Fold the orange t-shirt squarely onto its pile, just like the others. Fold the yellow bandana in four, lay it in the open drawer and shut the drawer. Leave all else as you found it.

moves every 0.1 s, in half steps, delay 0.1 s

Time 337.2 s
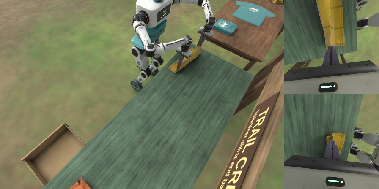C559 R594764490500600500427500568002e522704473 L656765555500600501428499569002e650694629

R525536478 L525536478e496508477
R526536475 L524536476
R526536475 L526534475
R526536475 L527536477
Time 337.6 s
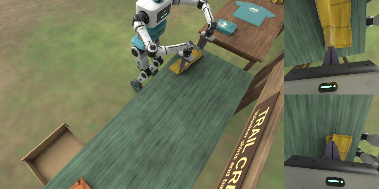C559 R600773484500600500427500568002e526707475 L661773549500600501428500569002e649697622

R526538475 L527536477
R524538476 L524538476
R522538477 L522536477
R520536480 L520534480
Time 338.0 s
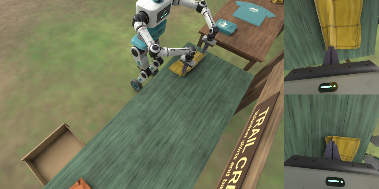C559 R605781479500600500427500568002e531711478 L667781544500600501427499569002e647702614

R517530484 L516532486
R511522491 L511524491
R506514495 L508514494
hold
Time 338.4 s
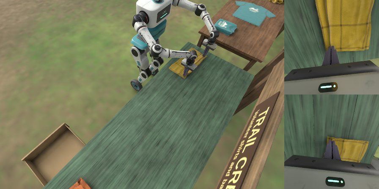C559 R608787476500600500427500568002e534713481 L670787541500600500428500569002e645705610

R500502500
hold
hold
R499502498e497494499 L500502500
R499506498e502494499 L500506500498498501500
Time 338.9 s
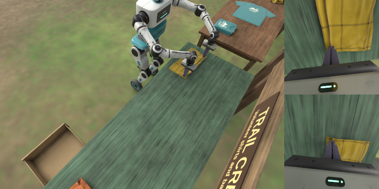C559 R608788476500600499427500568002e534712481 L670788541500600500427500569002e645705610

R500506500502500499500 L500508500
R502506499503500501512 L502506499500500500512
R505504496 L505502496
R506502493500500500518 L507502492500500500518
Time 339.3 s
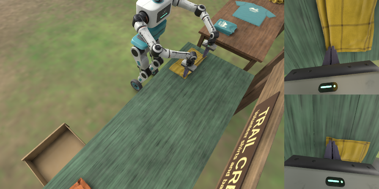C559 R609789475500600501427499568002e535712481 L670789541500600500427500568002e644705610

R506502493 L507502492
R506504495500500500510 L505502496500500500524
R507502497 L503502497
R505502498500500500506 L505502496500500500506
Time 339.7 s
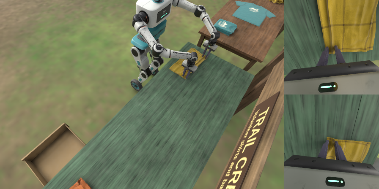C559 R610789474500600501427499568027e536712482 L671789540500600500427500568026e644706608

R505502496 L506502493
R505502496500500500506 L504502494500500500506
R506502495 L505502496
R506502495500500500506 L505502496500500500506
